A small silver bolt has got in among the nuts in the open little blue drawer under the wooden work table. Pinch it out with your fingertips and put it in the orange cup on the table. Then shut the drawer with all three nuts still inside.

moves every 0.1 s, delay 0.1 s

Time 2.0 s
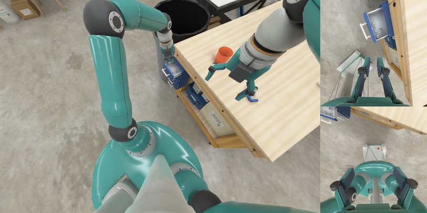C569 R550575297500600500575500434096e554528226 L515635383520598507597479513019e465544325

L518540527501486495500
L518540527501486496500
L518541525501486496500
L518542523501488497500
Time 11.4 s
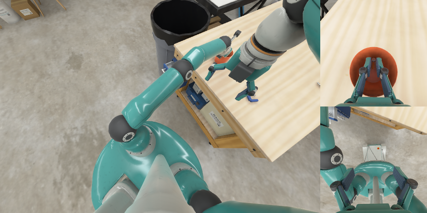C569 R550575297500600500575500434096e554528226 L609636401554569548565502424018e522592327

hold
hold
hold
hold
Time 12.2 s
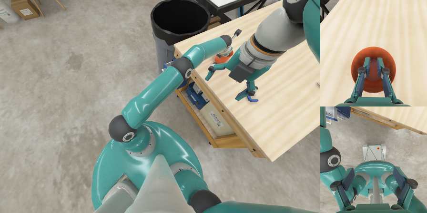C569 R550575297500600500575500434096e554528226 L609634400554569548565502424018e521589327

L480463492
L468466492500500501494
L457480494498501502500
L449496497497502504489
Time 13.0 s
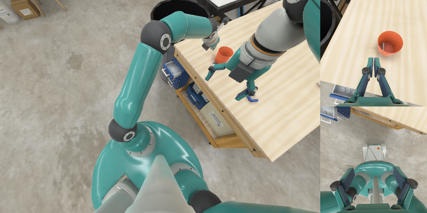C569 R550575297500600500575500434096e554528226 L578620396550575543563503422000e495556328

L447510499494503507500
L447512499494503507500
L448516499495502507500
L450519499495502508500
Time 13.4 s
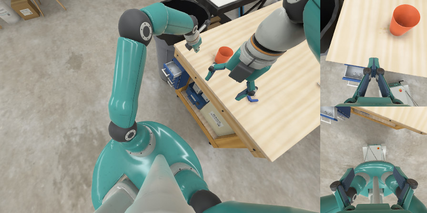C569 R550575297500600500575500434096e554528226 L554625396544583534559502419000e481550329

L452523498494503508500
L454527498495503507500
L457531498495503507500
L459533498495502507500
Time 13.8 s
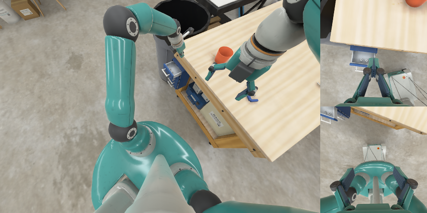C569 R550575297500600500575500434096e554528226 L533635395536590526556502417000e472550330

L462537498495502507500
L464539498495503507500
L465540497495503508500
L466540498495502508500
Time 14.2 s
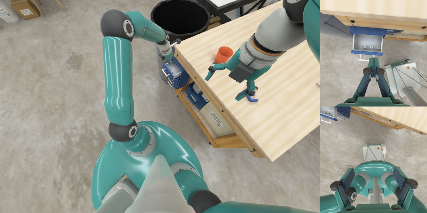C569 R550575297500600500575500434096e554528226 L516652395527595518552501414000e467555335

L470542499496502506500
L477544500497502504500
L487541502498501503500
L497535504
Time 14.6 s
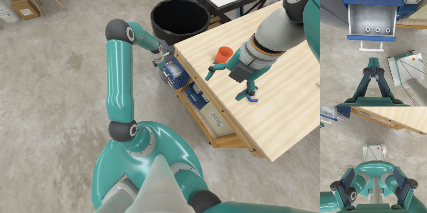C569 R550575297500600500575500434096e555528226 L503671394519598510549500413000e465565342

L502524502
L502513501
L501505501
hold
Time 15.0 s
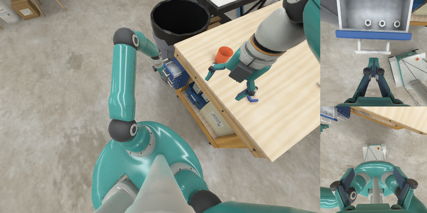C569 R550575297500600500575500434096e554528226 L502683395518598510549500413000e467574347

hold
hold
L503498501
L506498503
L510499505
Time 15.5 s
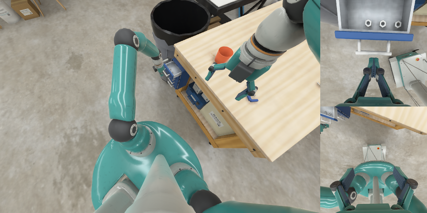C569 R550575297500600500575500434096e554528226 L503684396518598510549500413000e468574347

L513499507
L517498510
L522498512
L524498513
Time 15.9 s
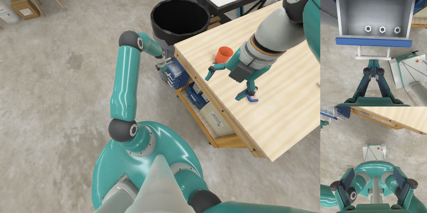C569 R550575297500600500575500434096e555528226 L509684399518598510549500413000e472577348

L523499512
L518499510
L513498507
L509498505
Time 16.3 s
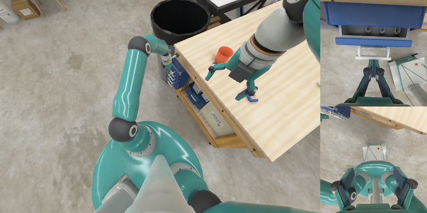C569 R550575297500600500575500434096e554528226 L518684404517598510549500413000e478583349

L506499503
L504499502
L503499502
hold
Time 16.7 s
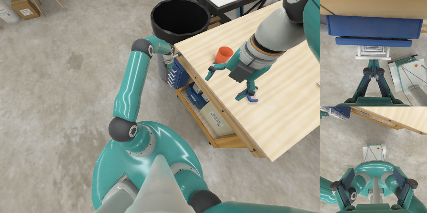C569 R550575297500600500575500434096e554528226 L521684406518598510549500413000e481586349

L502498501
hold
hold
L499496499
L494494497501500499527
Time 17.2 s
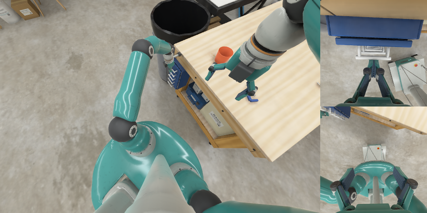C569 R550575297500600500575500434096e555528226 L522684406517598510549500413000e481586349

L486490492
L478487487500500500540
L472484485500500500540
L470483484500500500540
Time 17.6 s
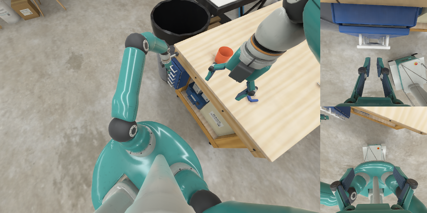C569 R550575297500600500575500434096e554528226 L514680402518598511549501413024e476579348

L473484484499500500540
L476486486499500500540
L483490490500500500537
L489494494
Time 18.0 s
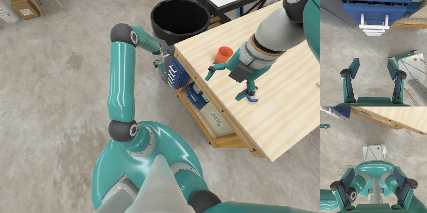C569 R550575297500600500575500434096e554528226 L503673396518598511549500413080e467568344

L495497497
hold
hold
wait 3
L501499500
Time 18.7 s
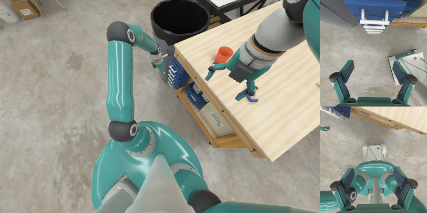C569 R550575297500600500575500434096e554528226 L501673395518598510549500413096e465566343

hold
hold
hold
hold
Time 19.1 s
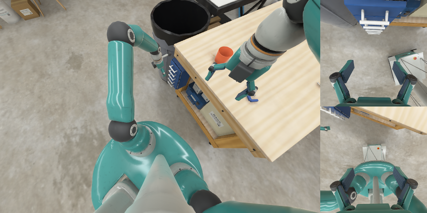C569 R550575297500600500575500434096e554528226 L502673395518598510549500413096e465566343

hold
hold
hold
hold
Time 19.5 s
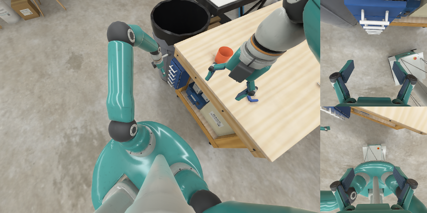C569 R550575297500600500575500434096e554528226 L502673395518598510549500413096e465566343

hold
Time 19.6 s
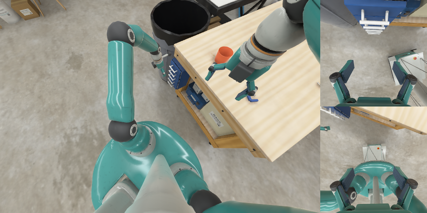C569 R550575297500600500575500434096e554528226 L502673395518598510549500413096e465566343

hold
hold
hold
hold
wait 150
done
